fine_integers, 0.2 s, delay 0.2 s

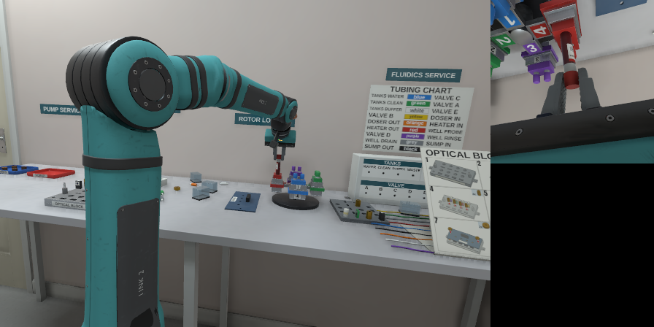R 610 -402 183, 57 -18 -81, 29 96 0, 18. Base. Camera -320 -126 312, 97 -15 -17, -14 -99 5
61008,-40207,18340,3711,24840,-1260,1807,0,0,0

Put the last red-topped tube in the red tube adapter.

60988,-40210,17554,3708,24841,-1259,1505,4,5,0
